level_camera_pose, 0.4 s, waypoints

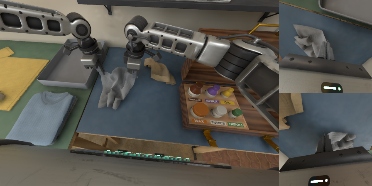R -24 387 345, -7 100 1, -9 1 -100, 2. L -180 386 361, 7 100 0, 9 0 100, 2. Base. Head 5 58. Camera 486, 0 85 53, 100 0 0
R494597336493600501491501400002 L455596340507600500509500600002 B500500500 E500500

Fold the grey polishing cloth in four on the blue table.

R500581331493600501491500400005 L458581336507600499509500600005
